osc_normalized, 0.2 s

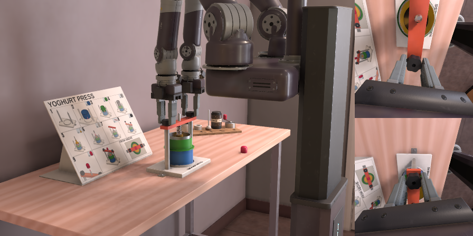R 368 -174 186, 0 0 -100, -98 -19 0, 33. L 369 -11 186, 0 0 -100, -99 10 0, 33. Base. Camera -441 1308 506, 49 -85 -20, -86 -50 0

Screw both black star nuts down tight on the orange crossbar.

[0.000, 0.000, 0.000, -0.001, 0.000, -0.626, 1.00, 0.003, 0.002, -0.001, 0.006, 0.001, -0.667, 1.00, 0.000, 0.000, 0.000]
